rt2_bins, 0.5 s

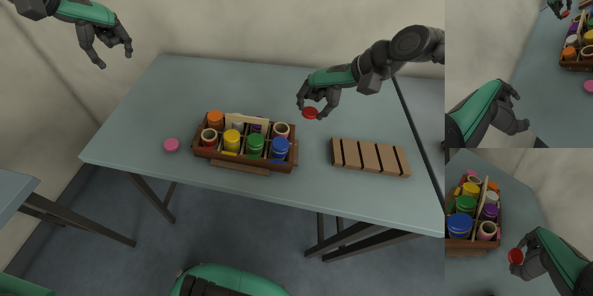R 570 -93 63, -1 1 -100, 51 86 1, 20, tips 15 23 125, 16 72 125, 6 44 67, -10 40 59, -21 40 54. L 520 379 188, 10 15 -98, -81 58 1, 30, tips 15 -16 125, 15 -78 126, 7 -44 74, -10 -41 66, -21 -39 60. Base. Camera 159 20 429, 55 18 -81, 24 -97 -5

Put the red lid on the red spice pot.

0 91 198 174 128 128 129 241 128 128 128 128 128 128 128 129 125 128 129 126 128 129 127 128 128 128 128 128 128 173 128 128 128 128 128 128 128 128 128 128 128 128 128 128 128 128 128 128
